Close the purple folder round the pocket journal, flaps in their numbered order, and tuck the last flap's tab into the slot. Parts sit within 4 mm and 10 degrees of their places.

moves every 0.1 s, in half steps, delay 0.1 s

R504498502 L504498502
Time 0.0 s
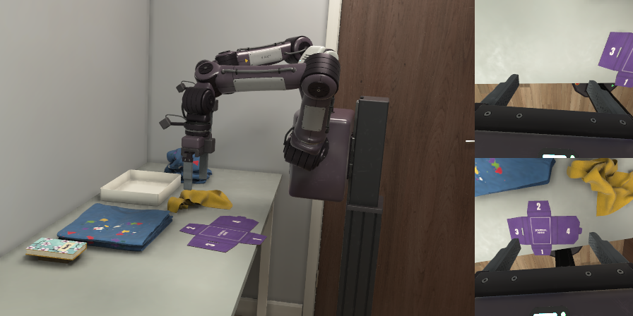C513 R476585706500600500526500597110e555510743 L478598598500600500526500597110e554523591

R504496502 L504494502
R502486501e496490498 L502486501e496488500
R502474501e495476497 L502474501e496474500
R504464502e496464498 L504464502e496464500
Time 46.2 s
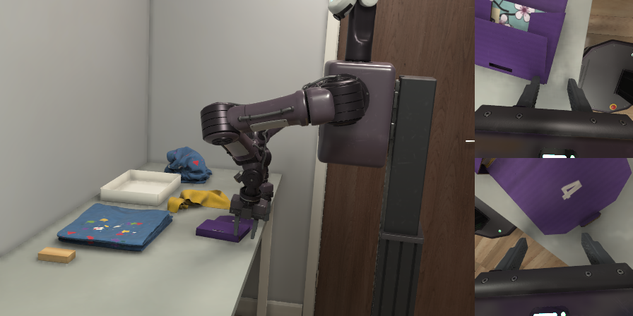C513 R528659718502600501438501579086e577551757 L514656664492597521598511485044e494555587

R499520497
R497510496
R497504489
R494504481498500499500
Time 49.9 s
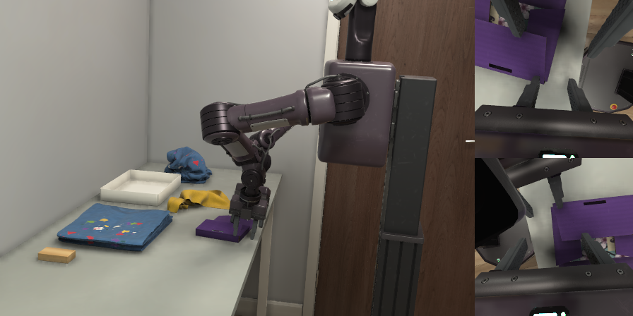C513 R516652678484588455406500533086e574556755 L514656663492597522598511485044e493555586

R501490498 L502512492
R503482504503502499500 L503514495
R512484533509512496500e515478510
R521490566517522493500 L504516497
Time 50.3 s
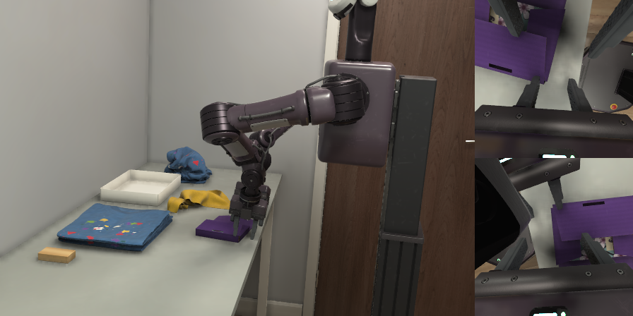C513 R516650678484588456406500533086e575555755 L514656663492597522598511485044e494555586

R526498578524528490500
R526506578525532486500
R523510576525532484500
R523510576525532484500
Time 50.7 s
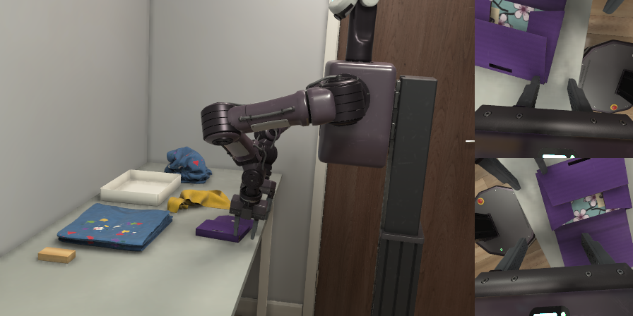C513 R521650694484595474415500552086e581550758 L514657664492597522598512485044e494555587

R523514576524532481500
R525520572522532480500
R521532562518528483500
R517538548514520487500e477510492
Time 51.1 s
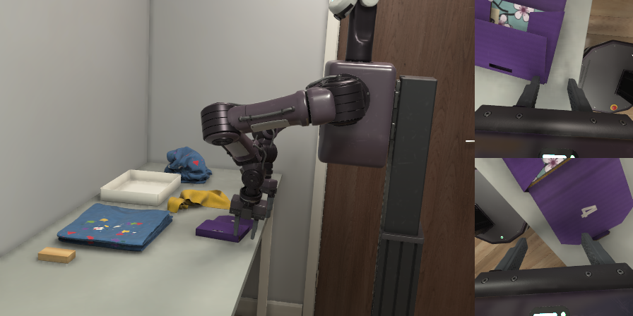C513 R527653711494600493430500572086e581550758 L514657664492597522598512485044e494555587

R511526526507512492500e482502495
R502506508502504496500e490502497
hold
hold
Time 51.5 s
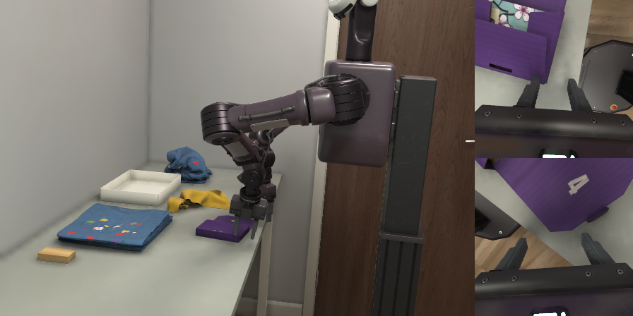C513 R529659718500600500438500578086e579551757 L514657664492597522598512485044e494555586

hold
R499500497
R499506497
R498518495502500496500
R498522495
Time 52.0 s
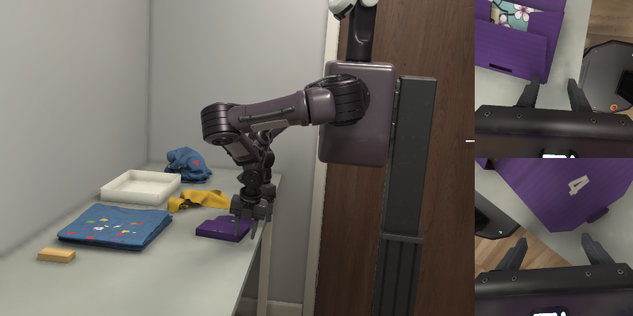C513 R529659718500600500438500578086e578551757 L514657664492597522598512485044e494555586

R497516496
R499508493
R497506485
R495504479
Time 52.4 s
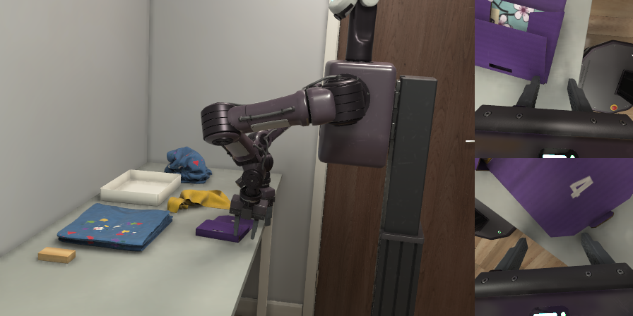C513 R528662718501600502438500579087e576553756 L514657664492597522598512485045e494555587

R496500482
R496496486
R497492489
R497490489494496503500
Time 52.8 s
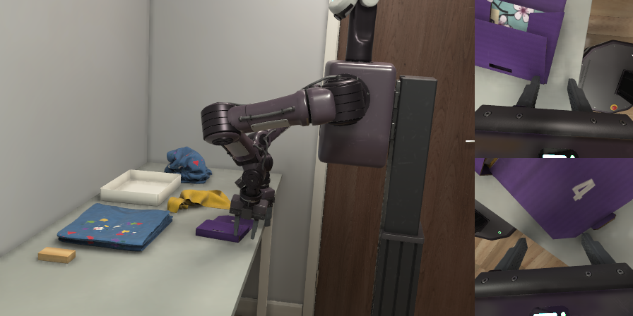C513 R528662716502600502439499579087e574554756 L514657664492597522598512485044e494555586

R499490488493496510500
R499488488490498515500
R498486487487498516500
R498488487489496512500
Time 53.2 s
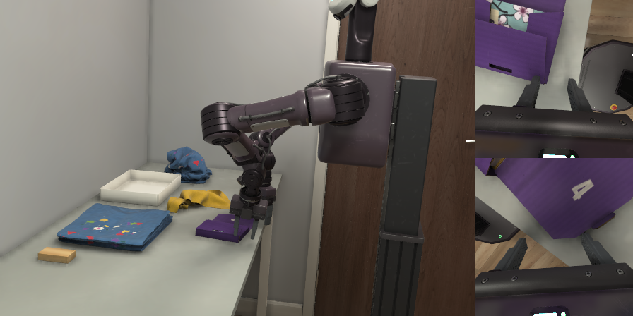C513 R528660716496600498439499579088e580552757 L514657664492597522598512485044e494555586

R499492488492496507500
hold
hold
R498492487491498509500
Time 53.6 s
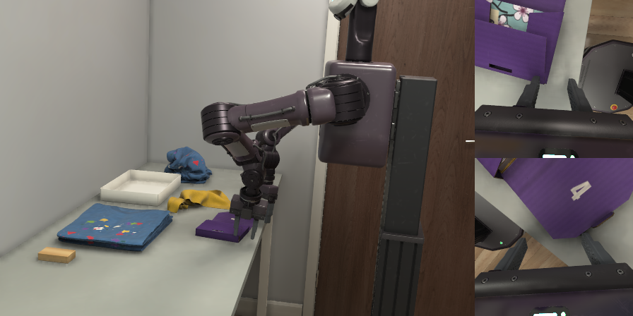C513 R528659716490599494438499579087e585550758 L514657664492597522598512485044e494555586

R499486486483498518500
R500482484479496523500
R500480484478496524500
R499478481480496525500
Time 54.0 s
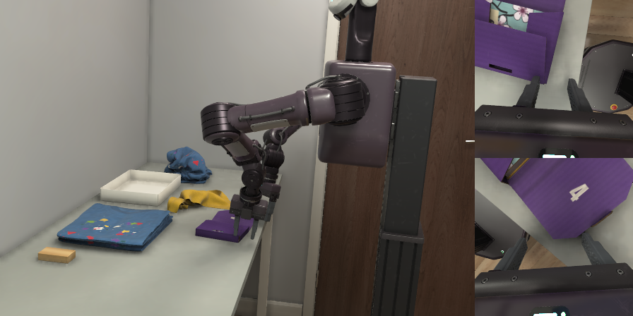C513 R527656715477596483439499579088e597546760 L514657664492597522598512485045e494555586

R497478480481496522500
R495476479484498517500
R494470478489498512500
R491466470
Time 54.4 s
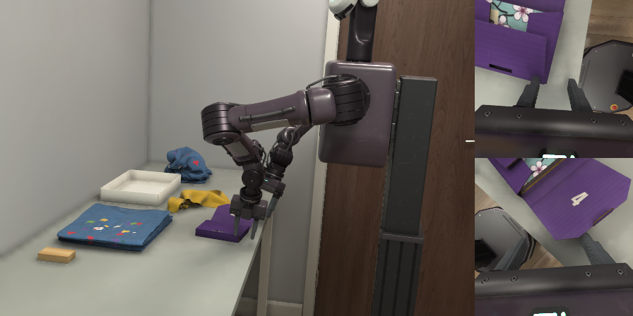C513 R527652713465590473438500579087e603543759 L514657664492597522598512485044e494555586

R489462462498498504500
R485466449499496502500
R481474438500490500500
R480488432500468500500
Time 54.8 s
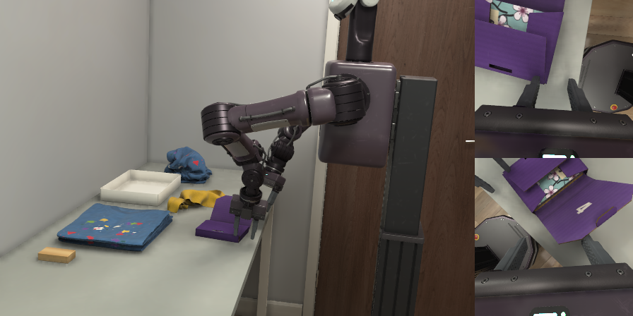C513 R524645705462588470437499578087e604543759 L514657664492597522598512485044e494555586

R482502431500448500500e429522501
R483514439500440500500 L501514489
R484522446501442498500
R484522450501456498500 L500514487497498496500
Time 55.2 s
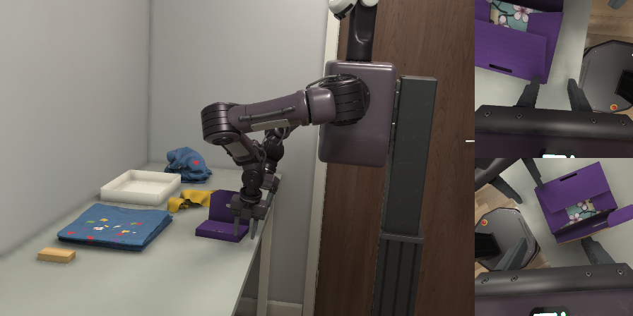C513 R520645691474588459415499552086e590548759 L514657664492597522598512485044e494555586

R484516453500474500500 L500512487
R489516458 L500512484
R492516464500498500500
R494512477
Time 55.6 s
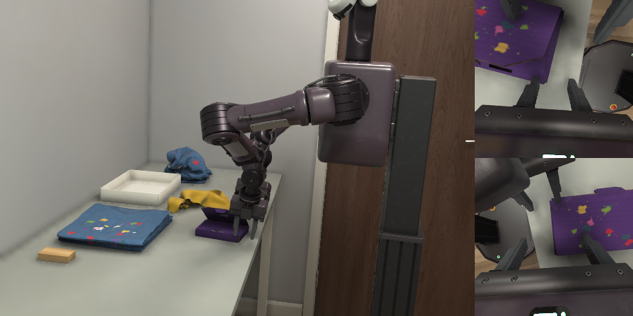C513 R516650680485588455405500532086e575554756 L514656663492597522598511485044e493555585

R497510489
R498508495
R500508496
hold
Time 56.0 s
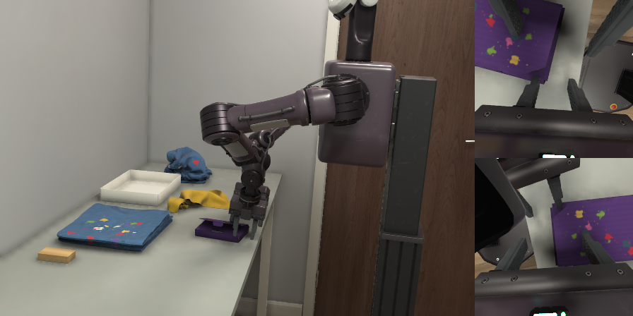C513 R515652678485588455405500532086e573555755 L514656662492597522598511485045e493555585

hold
R501500498
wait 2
R501502498
R501504498
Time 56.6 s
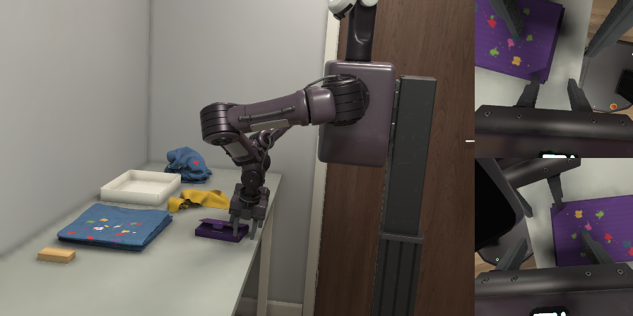C513 R515652678484588455405500532086e573555755 L514657662492597522598511485044e493555585

R499506497
R500508496
L504510497
R501506498 L504510500
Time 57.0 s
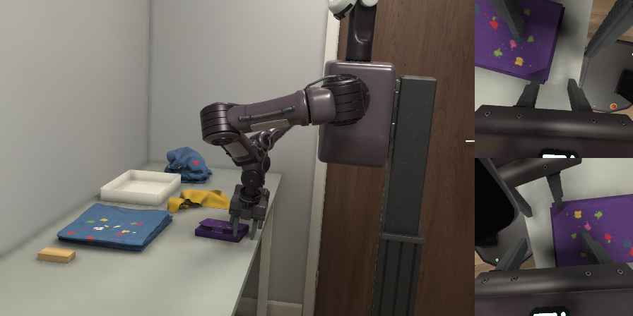C513 R515653677484588455405499532086e573556755 L514657662492597521598511485044e493555585

R501506498 L504510502
R501506498
R501508498
R501508498
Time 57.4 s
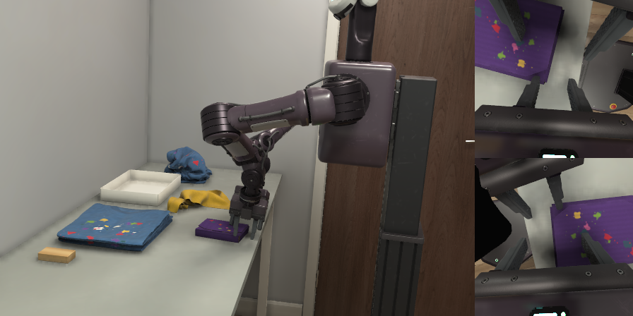C513 R515654677484588455405499532086e573556754 L514657663492597521598511485044e494555586

R501508498
hold
hold
hold
R501498498 L503502495
